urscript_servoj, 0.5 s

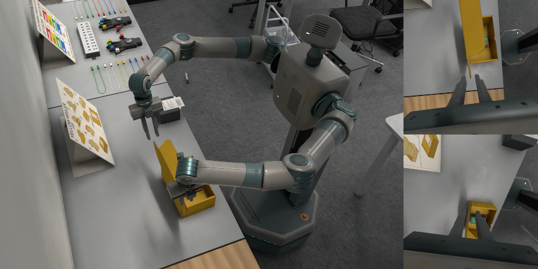R joints 96 22 -87 65 -77 92 -46, 733 -111 245, -7 19 -98, -100 0 7, 28. L joints 106 32 -108 66 118 -84 -59, 731 239 245, -7 -19 -98, -100 0 7, 27. Torso joints 720. Base. Camera 1030 894 1427, -31 -58 -75, -90 43 4
servoj([1.6761, 0.3762, -1.5226, 1.1290, -1.3364, 1.6017, -0.7954]) # right
rq_move(199) # right
servoj([1.8538, 0.5518, -1.8936, 1.1530, 2.0536, -1.4701, -1.0220]) # left
rq_move(201) # left
set_torso([0.720])
set_base([0.000, 0.000, 0.0000])

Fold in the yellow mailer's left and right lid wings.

servoj([1.6240, 0.3871, -1.5398, 1.1869, -1.3752, 1.5346, -0.7552]) # right
rq_move(227) # right
servoj([1.7993, 0.5589, -1.9010, 1.1957, 2.0191, -1.3932, -1.0010]) # left
rq_move(225) # left
